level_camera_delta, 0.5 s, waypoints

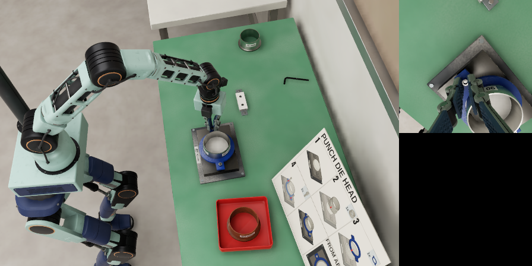R -62 1380 891, 0 100 0, 95 0 -31, 11. Base. Camera 1446, -7 85 53, 100 8 0

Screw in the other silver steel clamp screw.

R499499500500532500515
